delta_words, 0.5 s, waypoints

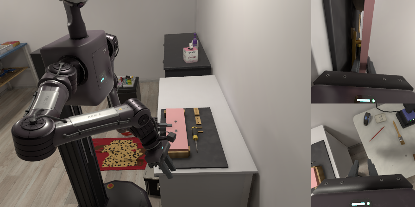R 9 640 610, 43 89 -15, -33 0 -94, 26. L 26 811 1118, 100 5 -4, 5 -100 0, 17. Base. Camera 863, -4 50 87, 100 7 0

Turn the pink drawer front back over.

R left 1 near 1 tipaway 0 L right 2 up 36 tipleft 2 close 17 B500500500
